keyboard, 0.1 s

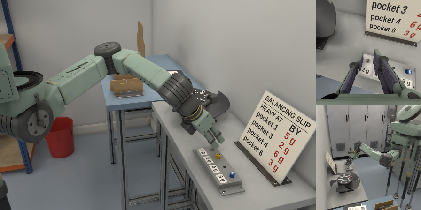R 177 466 690, 52 79 31, 51 0 -86, 27. Camera 535, 1 45 89, 100 -1 0

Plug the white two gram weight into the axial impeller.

> f5 s1
